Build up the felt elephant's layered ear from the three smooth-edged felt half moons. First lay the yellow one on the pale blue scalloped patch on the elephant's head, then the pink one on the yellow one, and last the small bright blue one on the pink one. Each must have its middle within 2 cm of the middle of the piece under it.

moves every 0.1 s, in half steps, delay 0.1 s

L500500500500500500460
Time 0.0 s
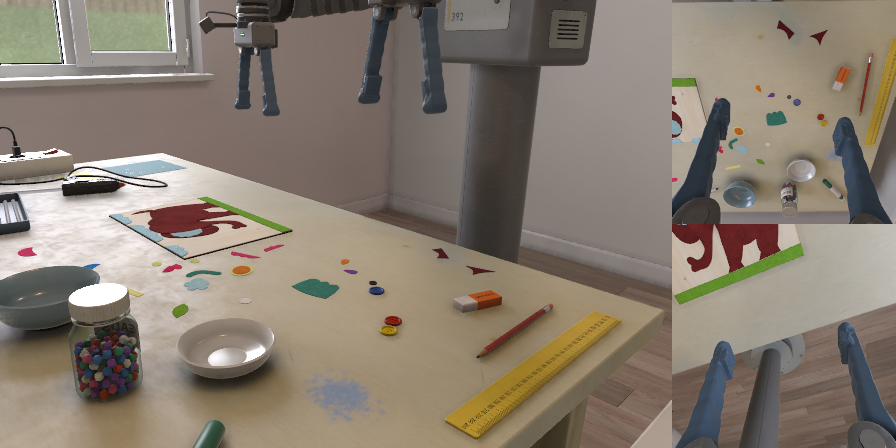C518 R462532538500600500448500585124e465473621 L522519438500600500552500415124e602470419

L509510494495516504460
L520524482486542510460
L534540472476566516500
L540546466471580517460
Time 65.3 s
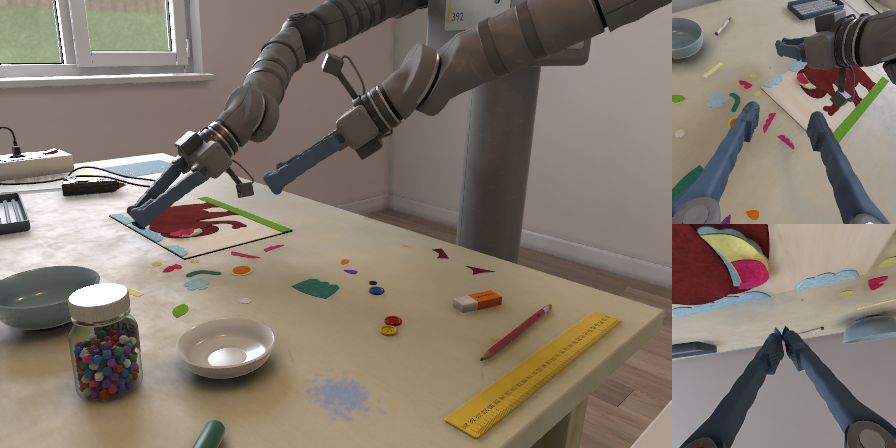C518 R422565460436558450562500421002e484495565 L479547455419557513515500599060e601473420

R546496533500416500500
R551498536500412500500
R550498538498410499500
R550500540498410499500
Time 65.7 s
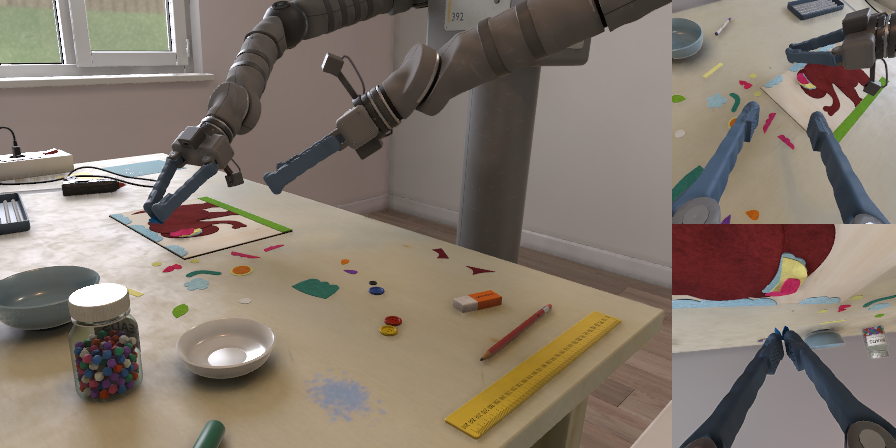C518 R429565464463557427589501455002e474488581 L479547455419557513515500599060e601473420

R546502540499412497500
R537512535501418498500e508486468
R528522527501424498500e530538448
R521536520503440499500e542572444
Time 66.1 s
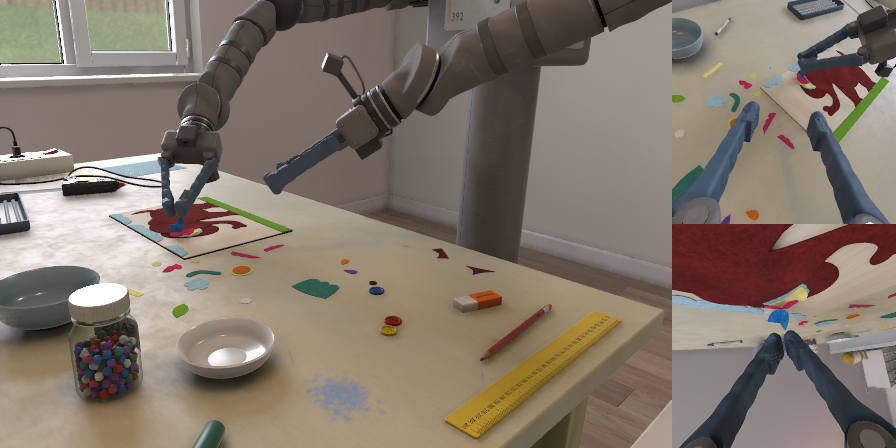C518 R436565470500556417600501500002e471479582 L479547455419557513515500599060e601473420

R514542516e543578454
R509536508503482499522e534560472
R504524505501494498500
hold
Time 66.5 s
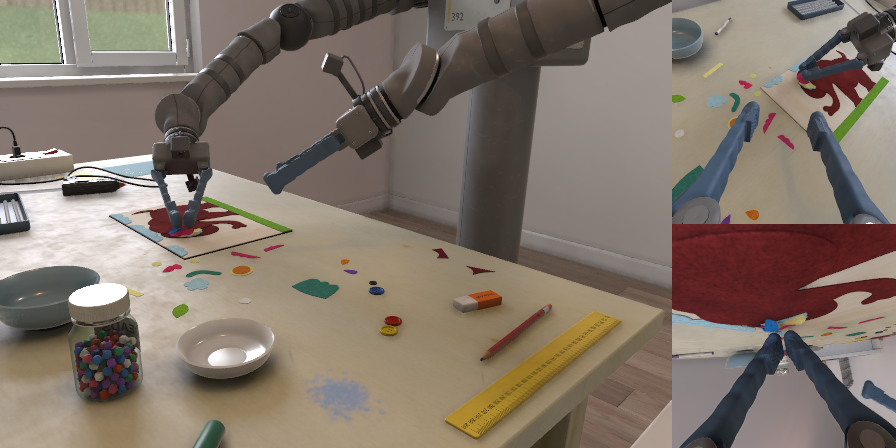C518 R438571472517557420598500521002e477490574 L479547455419557513515500599060e601473420

hold
hold
hold
R501494498
R501486498
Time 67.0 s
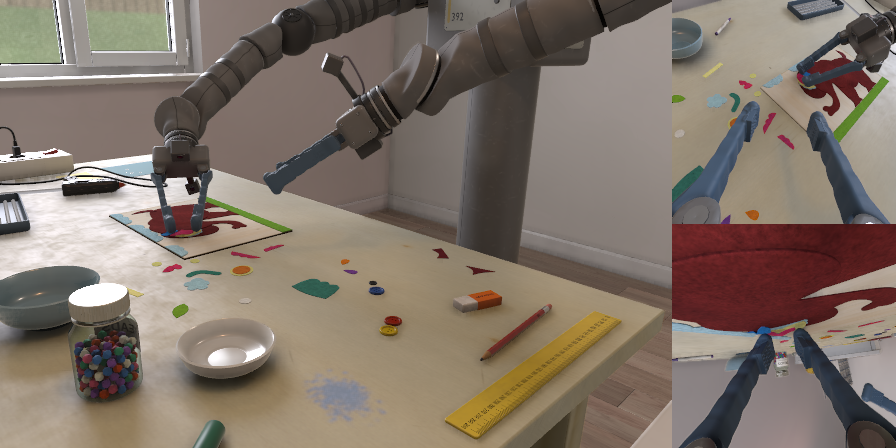C518 R438572472518557420598500521024e478492574 L479547455419557513515500599060e601473420

R500472500
R500462500
R499464502
R500474500
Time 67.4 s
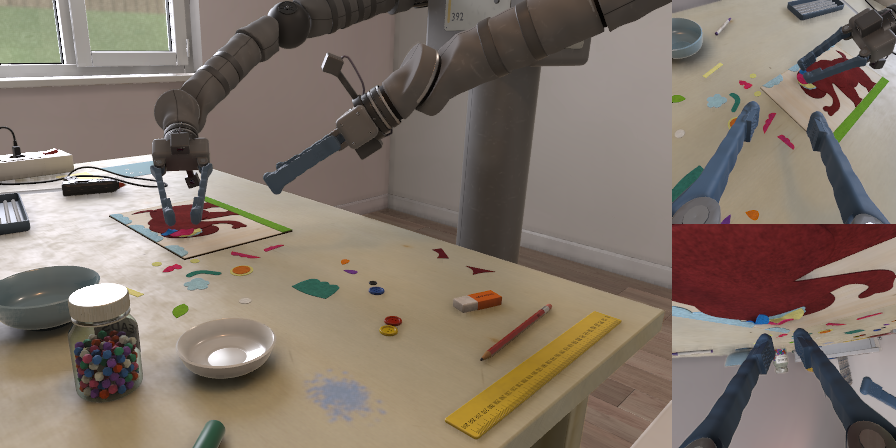C518 R438568472517557420598500521024e476489576 L479547455419557513515500599060e601473420

hold
hold
hold
hold
R497478524500508500540e472468553 L477512507500508500460
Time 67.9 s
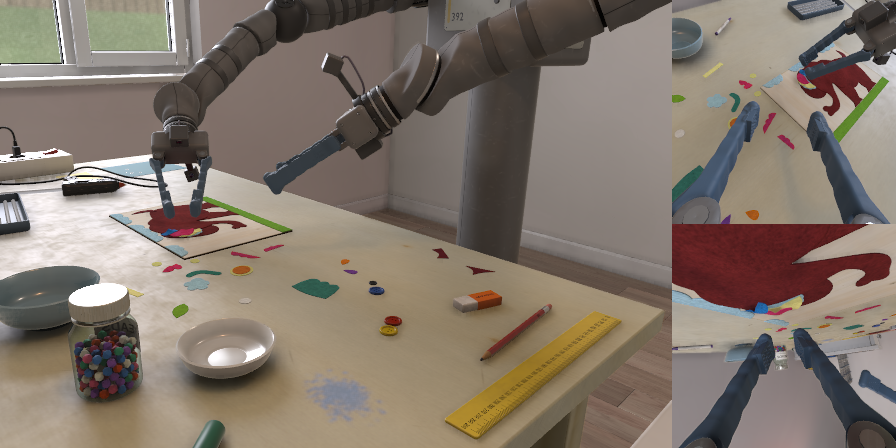C518 R438566472517557420598500521024e474485577 L479547455419557513515500599060e601473420

R494456548500518500540 L453524516500516500460
R488440584500526500540 L420540526500526500460
R488440610500530500540 L401552535500532500460
R490448630500534500529 L385560537500538500476
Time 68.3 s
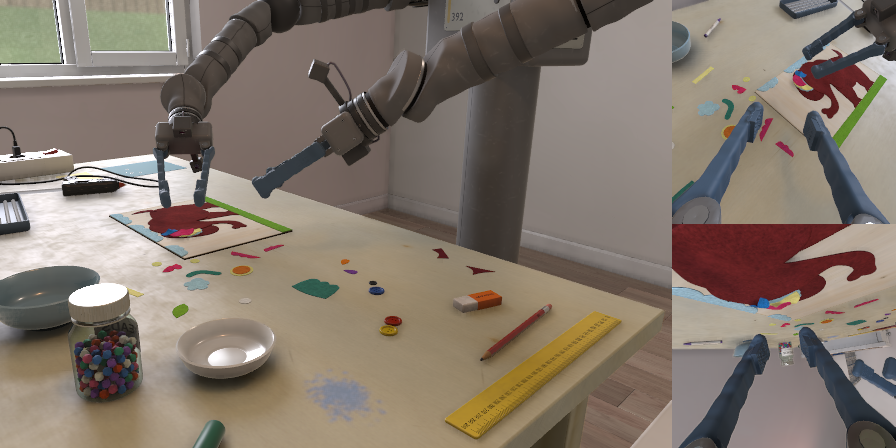C518 R437561478511558419599500514051e468478589 L473551457420557518522500598039e594472421

R491454640498534499500 L379562540498540499500
R492460634498532499500 L385558537498538499500
R494464621498528499500 L396548535497534501500
R496474587501520498500 L426534525499524502500
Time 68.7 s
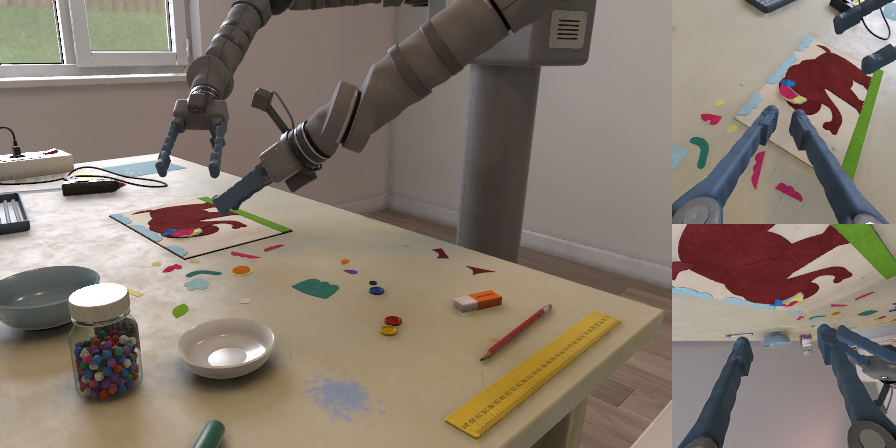C518 R434553499495557418600500494080e464468616 L455561463426557535543499590015e568472433

R500486549501512498500 L456518515
R500494519
hold
L500502500
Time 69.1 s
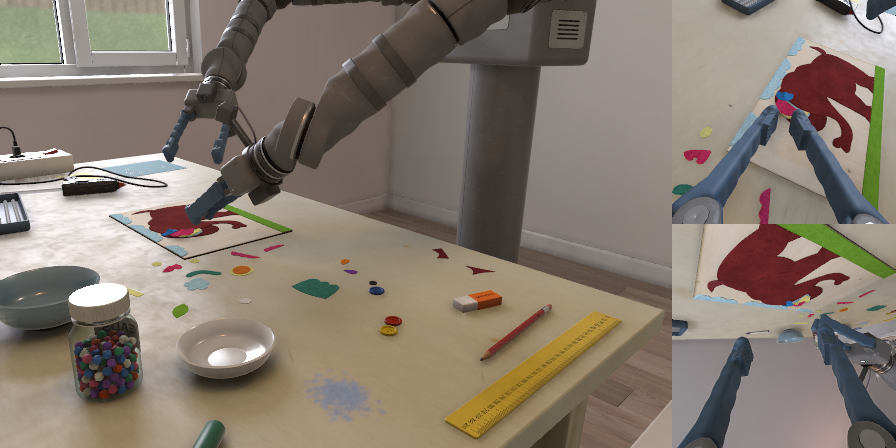C518 R434550510488557419599500485080e465465627 L445565466430557543552500585015e557477443

hold
hold
L500500500
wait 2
L481500512
L462502524
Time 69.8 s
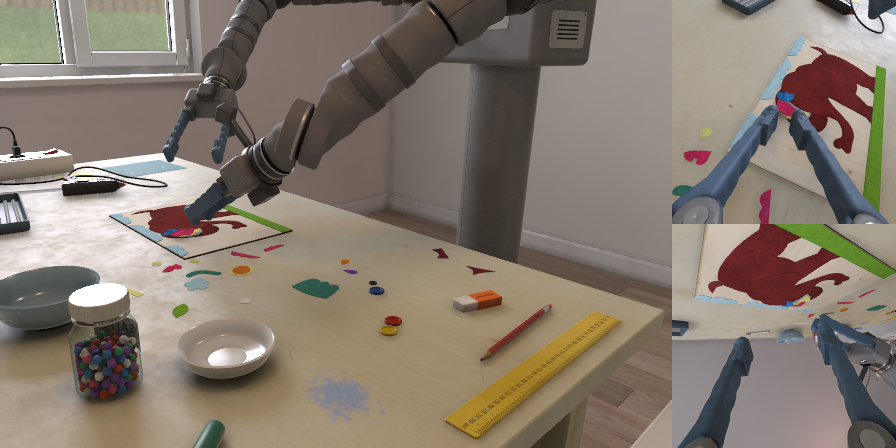C518 R434550510488558419599500485080e465464627 L445565466430557543552500586015e557477443

L441502539e457526554
L430504544e453538565
L429510543500500500500e454548575
L436520538e457558581
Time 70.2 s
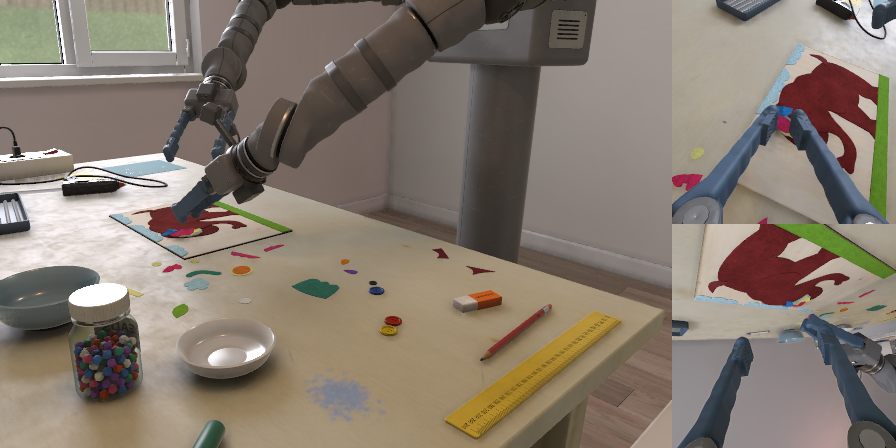C518 R434550510488558419599500485080e465464627 L437565471430557543552500585015e551480450

L454530528e468560574
L472538518
L488538509
L496534502
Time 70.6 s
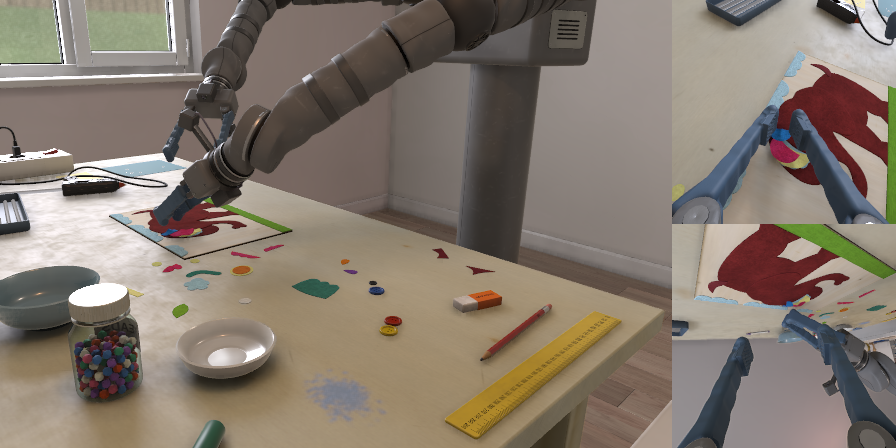C518 R434550510488558419599500485080e465464627 L429569476430557543552500585015e545489462

hold
hold
L500506500
hold
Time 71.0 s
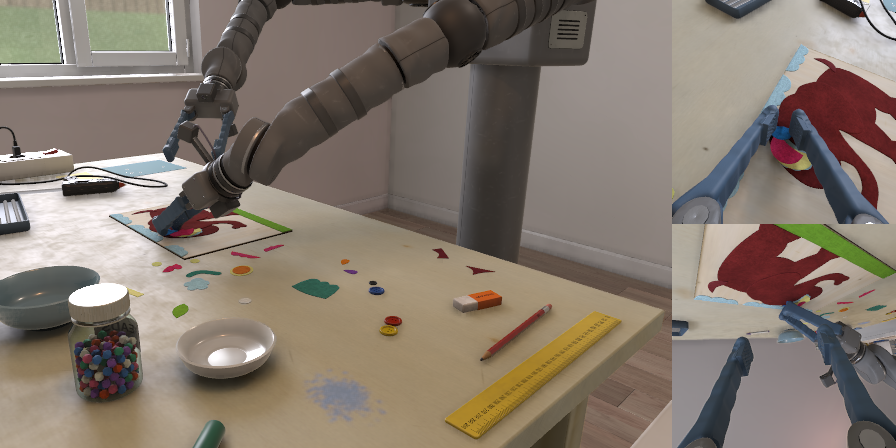C518 R434550510488558419599500485080e465464627 L429573477430557543552500585015e544494467

R500500500
hold
L500506500498500499493
L500506500498500499493
L500506500498500499493
L500506500499500502494
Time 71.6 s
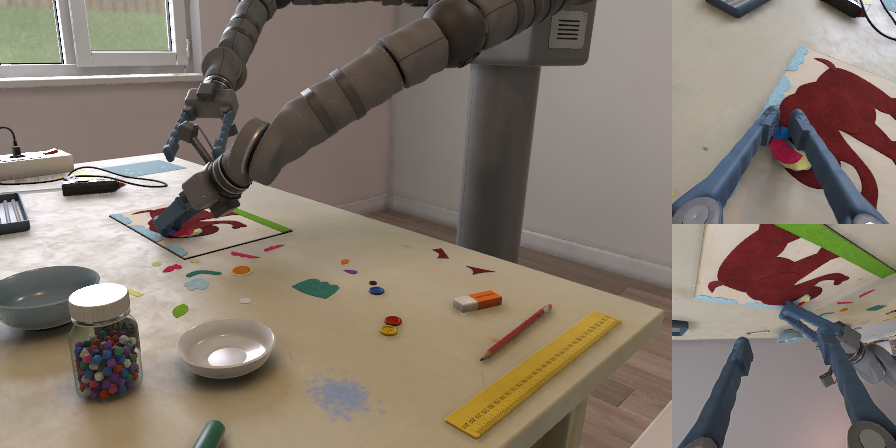C518 R434550510488558419599500485080e465464627 L429573477430557543552499585006e544494467

hold
hold
L501504498498500499500
hold
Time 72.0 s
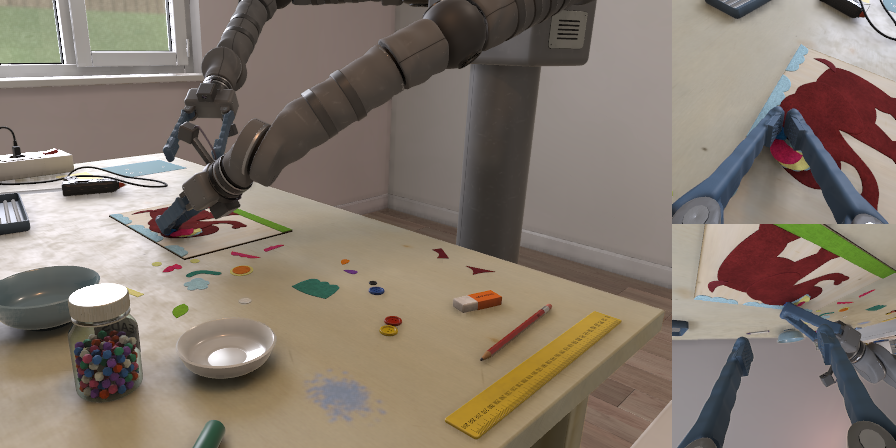C518 R434550510488558419599500485080e465464627 L429573477430557543552500585002e544495467

hold
hold
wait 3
L501494498
L502482497
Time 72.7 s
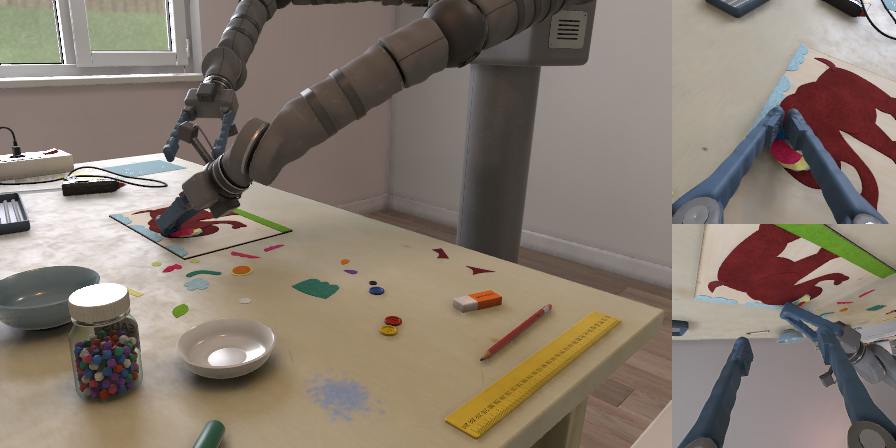C518 R434550510488558419599500485080e465464627 L429573477430557543552500585002e544494467

L508472495
L514464497
L511472497
hold
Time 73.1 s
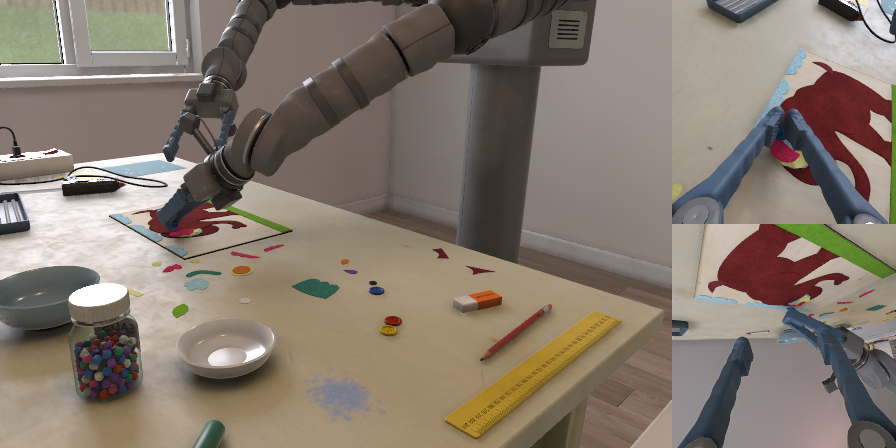C518 R434550510488558419599500485080e465464627 L430569476430557542552500586002e546489462

hold
L503498499
hold
hold
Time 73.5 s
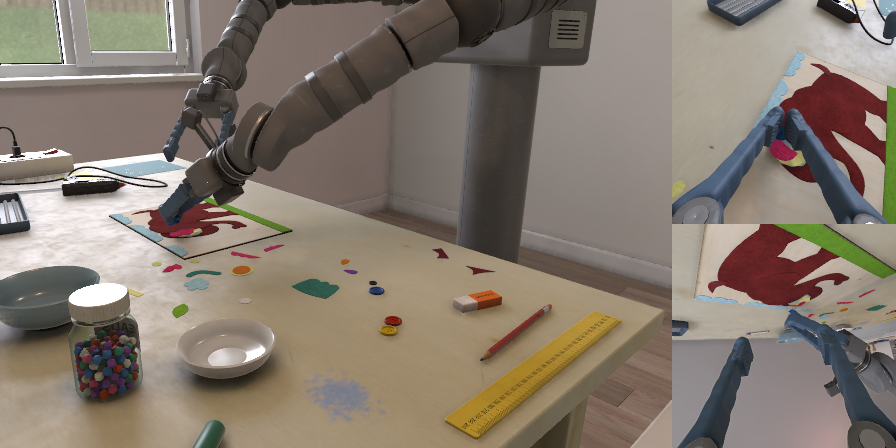C518 R434550510488558419599500485080e465464627 L430568476430557543552500585002e546487459

hold
L512500496500506500500
L526502492500512500500
L527512491500514500500
L521522492
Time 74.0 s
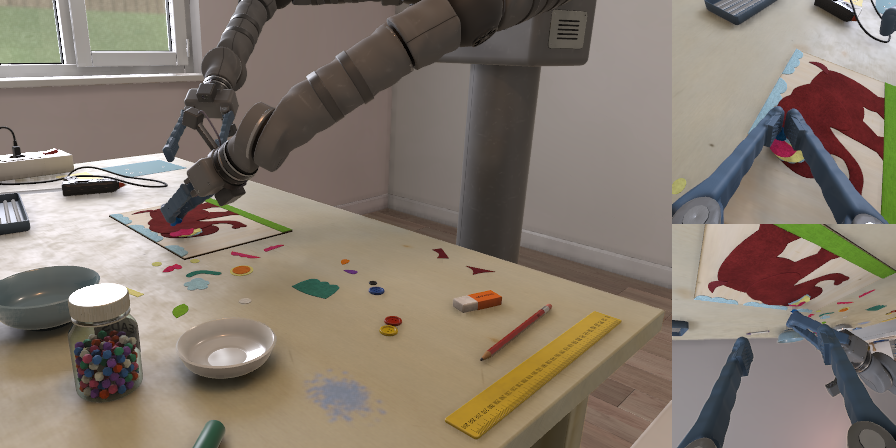C518 R434550510488558419599500485080e465464627 L432568476431558544554500584002e547487458

L512528496
L507526500500502500513
hold
L500510500
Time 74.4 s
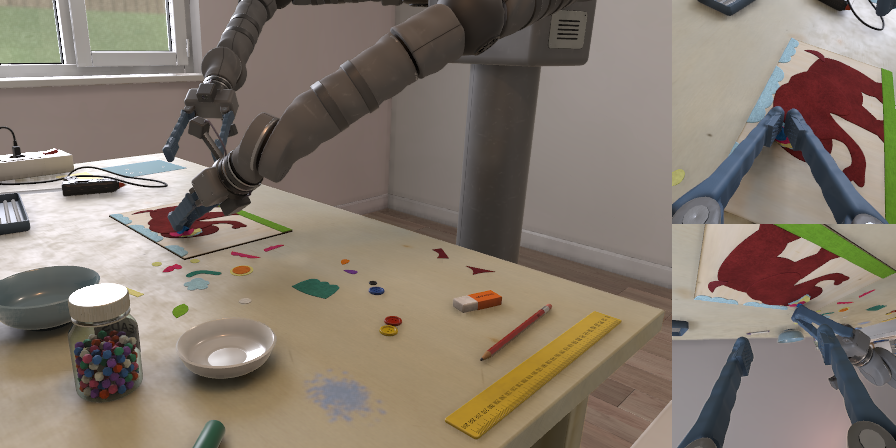C518 R434550510488558419599500485080e465464627 L435571475433557547558500582002e548490458

hold
hold
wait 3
L500500500
L500496500
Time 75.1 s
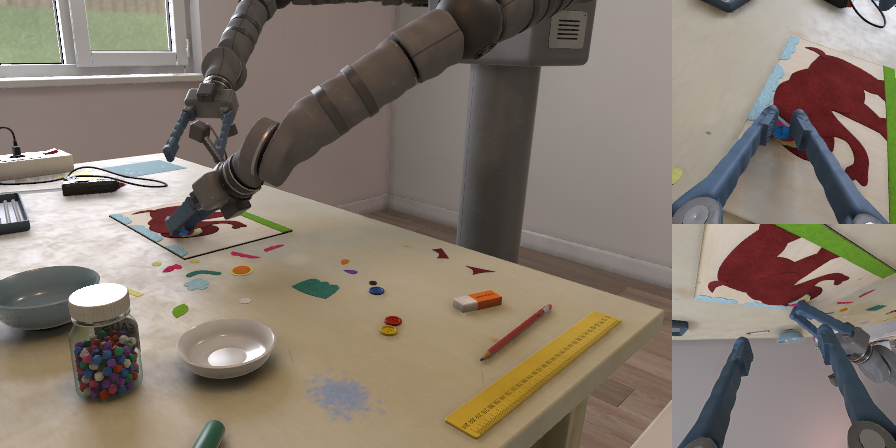C518 R434550510488558419599500485080e465464627 L435573475433557547558500582015e548491459

L500492500
L500488500
L500480500
L500474500
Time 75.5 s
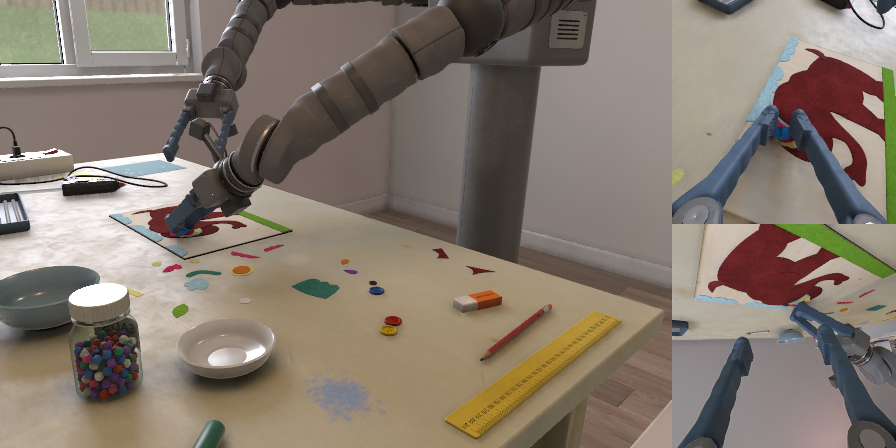C518 R434550510488558419599500485080e465464627 L435571475433557547558500582015e548490458

L500478500
hold
hold
L500498500
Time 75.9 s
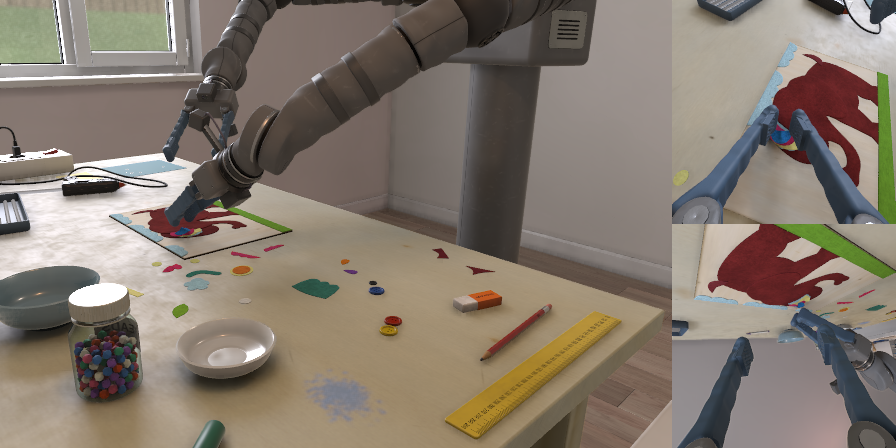C518 R434550510488558419599500485080e465464627 L435568475433558547558500582015e549487456

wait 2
L511500509
L518502516
L518508516
L511514509
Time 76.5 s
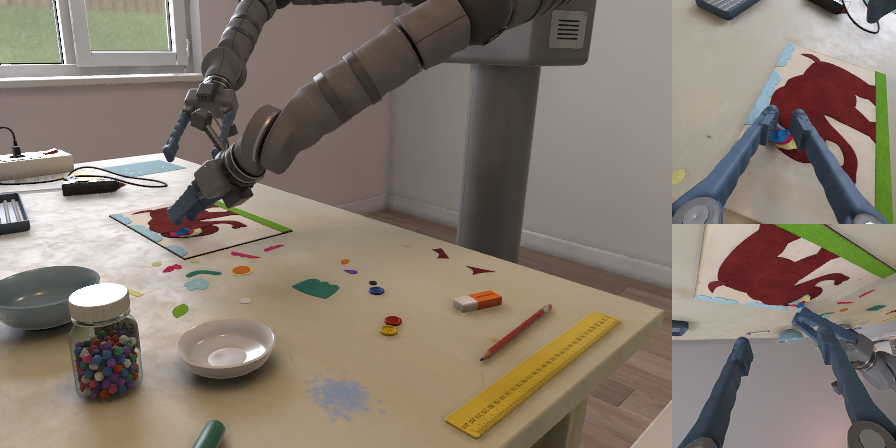C518 R434550510488558419599500485080e465464627 L436568476433558547558500582015e550486454

L506520506
L503520502
L502520501
L500518500
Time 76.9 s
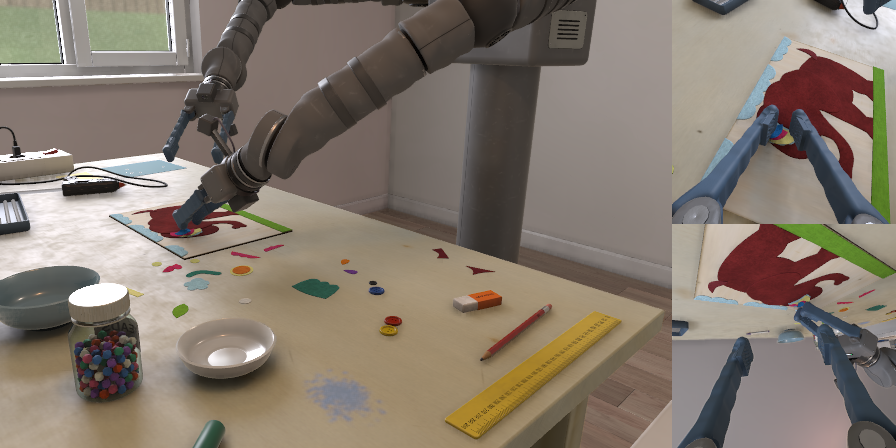C518 R434550510488558419599500485080e465464627 L438571477433557547558500582015e551487454

hold
hold
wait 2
L500504500
hold
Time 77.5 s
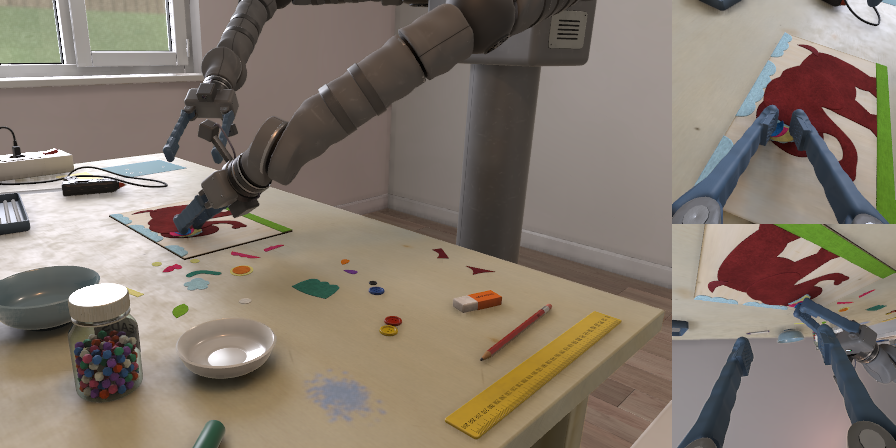C518 R434550510488558419599500485080e465464627 L437573477433557547558500582015e550489455

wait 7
L500506500
hold
hold
hold
L500500500
L500496500
L500490500
L500482500
L505462496
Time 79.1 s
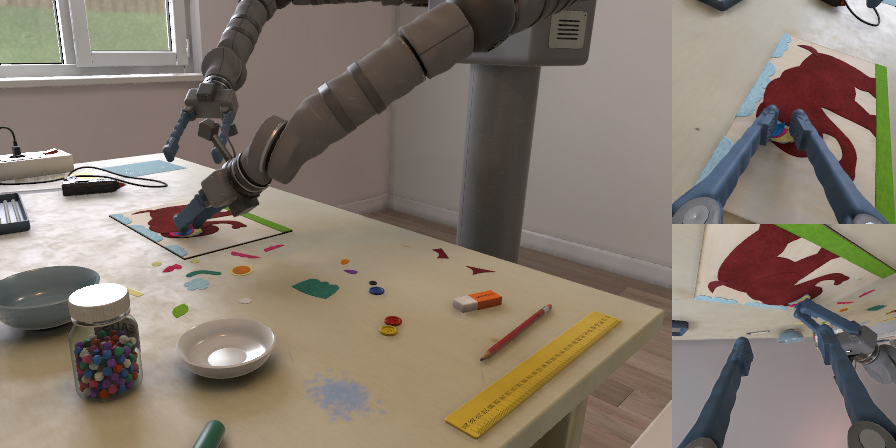C518 R434550510488558419599500485080e465464627 L438572477433557547558500582015e550489454

L512444491500500500540
L534430476500500500540
L555426461500500500540
L576436446502502501540
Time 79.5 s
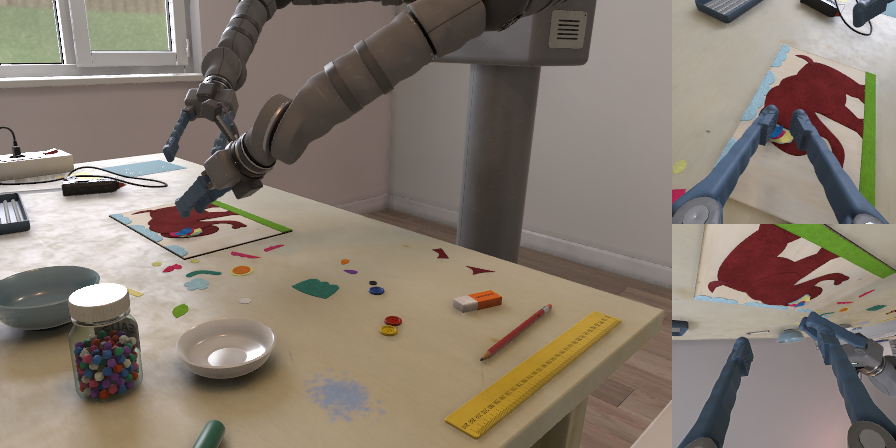C518 R434550510488558419599500485080e465464627 L440563475433558547557501582024e553482448

L584446439503502499540e576438422
L583460441503502499525e573450435
L573468451
L549480467
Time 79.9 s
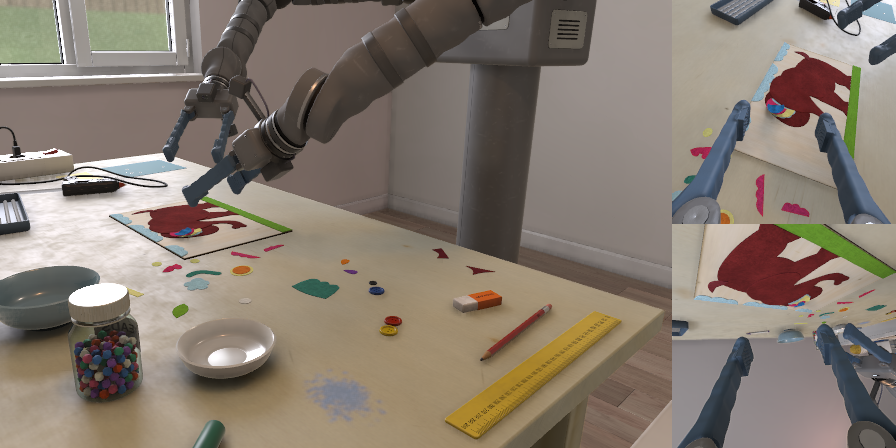C518 R434550510488557419599500485080e465464627 L453555466433557547558500582080e565471436

L528490482
hold
hold
hold
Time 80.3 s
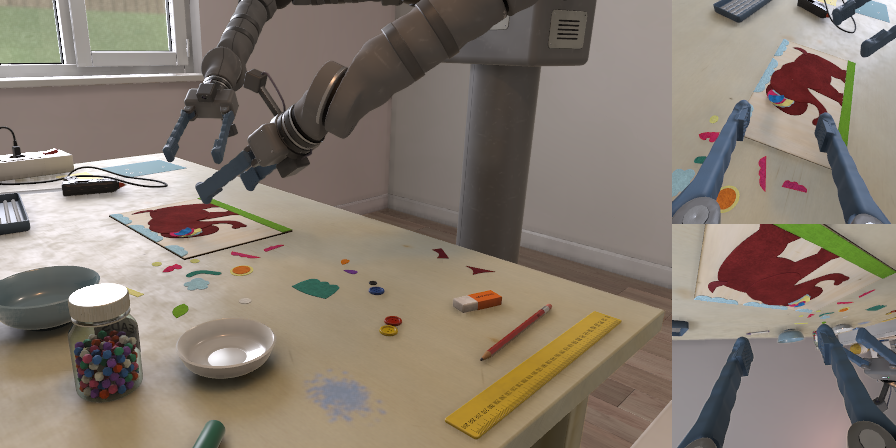C518 R434550510488558419599500485080e465464627 L458553463433557548558500581080e570468432

hold
hold
hold
hold
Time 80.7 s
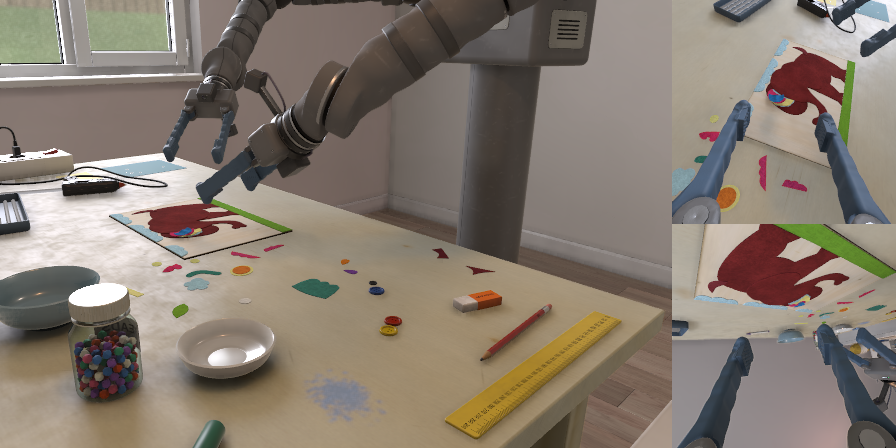C518 R434550510488558419599500485080e465464627 L458553462433557548558500581080e570468431

hold
hold
hold
hold
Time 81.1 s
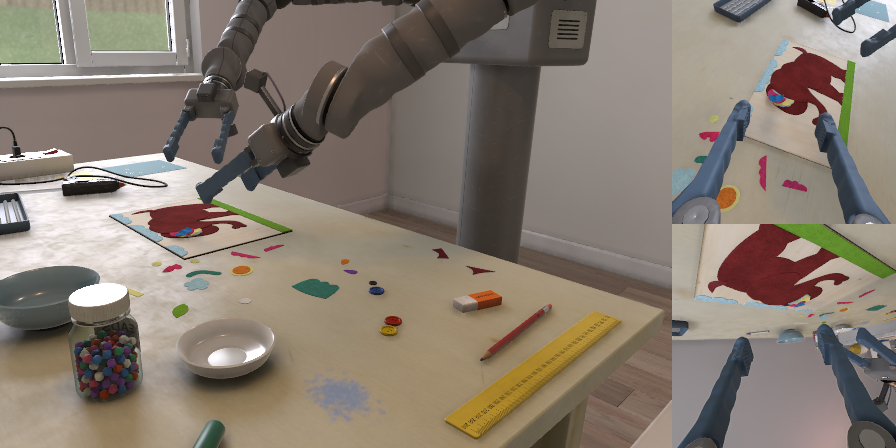C518 R434550510488558419599500485080e465464627 L458553462433557548558500581080e570468432

done
